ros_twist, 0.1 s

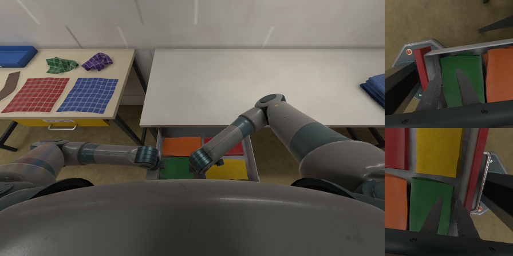R 234 -29 803, -3 0 -100, -100 1 3, 28. L 249 167 804, -2 0 -100, 100 0 -2, 33. Base. Head 0 62. Camera 119 1 1547, 47 0 -88, 0 -100 0

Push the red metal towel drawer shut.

right_twist: {linear: {x: -0.002, y: -0.007, z: 0.045}, angular: {x: 0.01, y: -0.03, z: -0.01}}
right_gripper: {position: 0.028}
left_twist: {linear: {x: 0.115, y: 0.067, z: 0.081}, angular: {x: 0.01, y: -0.17, z: -0.01}}
left_gripper: {position: 0.036}
cmd_vel: {linear: {x: 0.000, y: 0.000}, angular: {z: 0.00}}
head: {pan: 0.00, tilt: 0.00}
